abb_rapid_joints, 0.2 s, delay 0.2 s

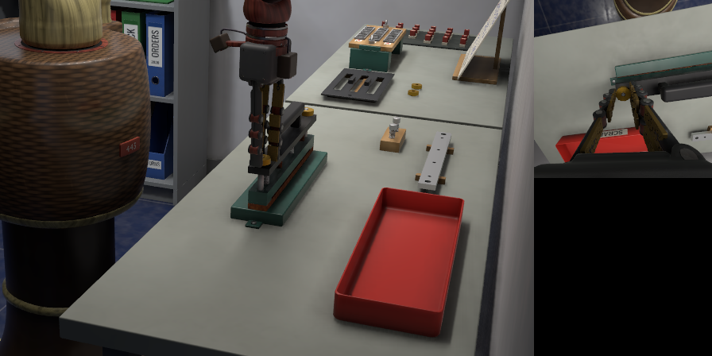R joints 14 19 32 91 0 37 -21, 578 -139 121, 0 0 -100, -12 99 0, 27. Torso joints 253. Base. Camera 1203 -1257 574, -45 82 -36, 87 49 5
MoveAbsJ [14.2,19.4,31.8,91.2,-0.2,37.2,-20.7], vmax, fine, tool0;
g_MoveTo 27.0;
Set_torso [253.1];
Set_base [0.0,0.0,0.0];

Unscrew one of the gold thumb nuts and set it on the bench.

MoveAbsJ [14.1,19.1,32.0,91.4,0.0,36.7,-76.9], vmax, fine, tool0;
g_MoveTo 19.5;
Set_base [0.0,-0.1,0.0];
